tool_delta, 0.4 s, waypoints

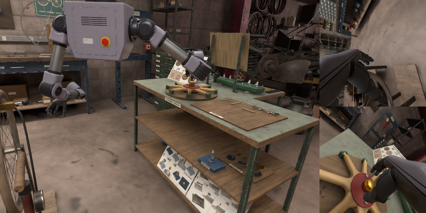R 244 291 1534, 11 96 25, -25 -22 94, 62, tips 15 8 124, 24 85 125, 5 85 125, -11 40 66, -27 38 59. L -704 565 1337, -9 85 -52, 92 -13 -36, 96, tips 15 12 123, 26 -105 124, 5 -106 125, -16 -106 122, -40 -102 103. Base. Camera 1232, 1 33 94, 100 -4 0

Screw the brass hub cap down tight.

R519487481491485521501t500500500i500500500m500500500r500500500l500500500 L500500500500500500500m500500500 B500500500
